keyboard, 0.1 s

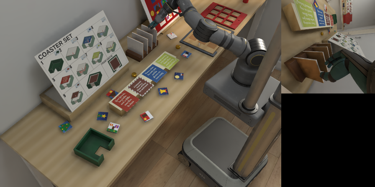R 68 948 1310, -46 82 33, -58 0 -81, 25, tips 13 21 104, 18 58 105, 3 58 106. Base. Camera 1094, 0 76 65, 100 0 0

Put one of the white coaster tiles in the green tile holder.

> w1 x1
